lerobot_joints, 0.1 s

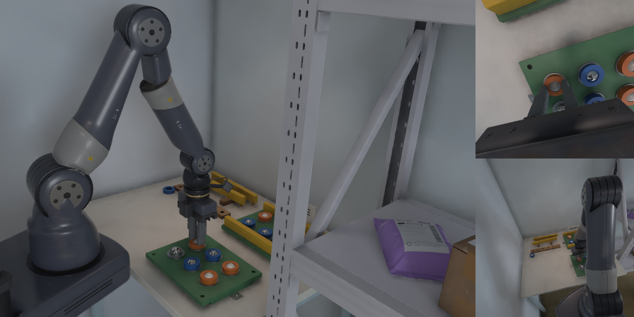R joints 25 36 115 -1 28 -7, 358 -140 848, 1 -1 -100, -31 -95 1, 27. Torso joints 515. Base. Camera -501 -753 1481, 81 47 -36, 52 -85 5
{"j1.pos": 25.1, "j2.pos": 36.5, "j3.pos": 114.9, "j4.pos": -0.5, "j5.pos": 28.0, "j6.pos": -6.6, "grip.pos": 24, "t1.pos": 514.9, "forward.pos": 0.0, "left.pos": 0.0, "turn_left.pos": 0.0}

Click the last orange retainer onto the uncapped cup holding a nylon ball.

{"j1.pos": 25.1, "j2.pos": 38.8, "j3.pos": 114.8, "j4.pos": -0.6, "j5.pos": 25.9, "j6.pos": -6.5, "grip.pos": 24, "t1.pos": 514.1, "forward.pos": -0.2, "left.pos": 0.1, "turn_left.pos": 0.0}
